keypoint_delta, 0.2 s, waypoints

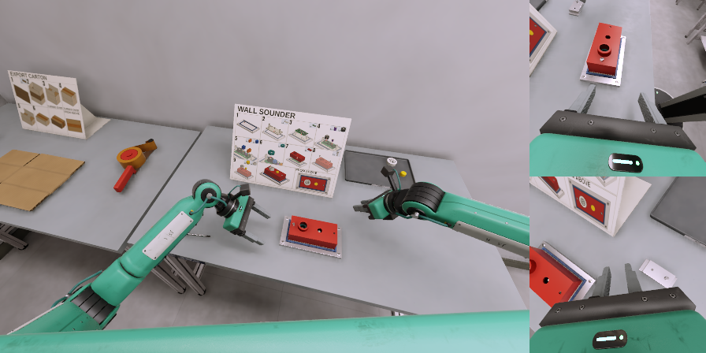R 321 600 396, -29 83 48, 86 1 51, 27. L -4 602 315, 74 65 -16, -22 1 -97, 81. Base. Head -2 49. Camera 684, 0 75 66, 100 0 0

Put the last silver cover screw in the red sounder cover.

R542510508513502513518501503 L500500500 B500500500 E500500
